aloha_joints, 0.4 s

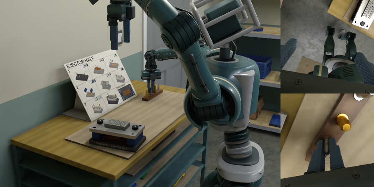R joints 104 72 -119 67 -79 77 -127, 450 -575 52, 0 0 -100, -87 -49 0, 10. L joints -15 147 54 79 145 -115 38, 347 230 496, 0 0 -100, 0 -100 0, 110. Torso joints 413. Base. Camera -13 1266 713, 26 -91 -34, -96 -27 0
[-0.267, 2.559, 0.946, 1.383, 2.524, -2.005, 0.671, 1.00, 1.809, 1.253, -2.083, 1.164, -1.383, 1.342, -2.209, 0.09, 0.413, 0.000, 0.000, 0.000]

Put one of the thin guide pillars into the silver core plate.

[-0.267, 2.558, 0.946, 1.383, 2.524, -2.005, 0.671, 1.00, 1.912, 1.273, -2.037, 1.226, -1.435, 1.471, -2.169, 0.00, 0.413, 0.000, 0.000, 0.000]
